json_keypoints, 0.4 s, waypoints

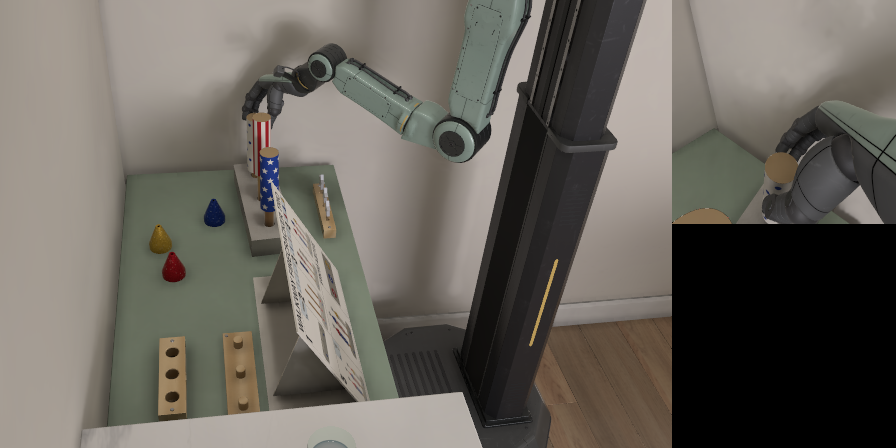R 492 -328 205, 44 13 -89, 27 -96 0, 53, tips 19 20 149, 31 92 150, 8 92 150, -13 50 74. Base. Camera 645 1286 1195, -17 -76 -63, -98 18 5
{"arm": {"points": [438.7, -343.0, 311.9, 482.3, -292.5, 205.6, 501.8, -363.1, 205.3], "thumb": [18.5, 19.7, 148.8], "index": [30.7, 92.0, 150.4], "middle": [8.1, 92.1, 150.4], "ring": [-13.4, 49.7, 74.4]}, "base": [0.0, 0.0, 0.000]}

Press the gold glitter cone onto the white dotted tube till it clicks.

{"arm": {"points": [442.7, -344.1, 356.8, 485.9, -292.0, 250.5, 506.3, -365.9, 250.3], "thumb": [19.8, 18.4, 148.8], "index": [30.7, 94.1, 150.5], "middle": [8.1, 94.2, 150.4], "ring": [-14.0, 49.1, 78.6]}}
